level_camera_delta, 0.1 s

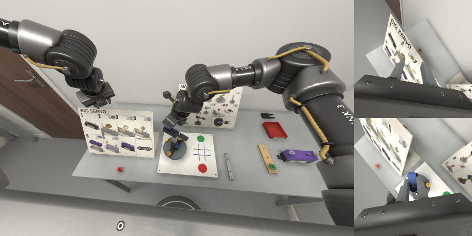R -41 449 344, -38 89 26, 56 0 83, 19. L -338 370 397, -32 86 39, 77 0 64, 41. Base. Head 5 50. Camera 726, 0 77 64, 100 0 0

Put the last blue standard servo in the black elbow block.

R499502500500500500482 L499500500 B500500500
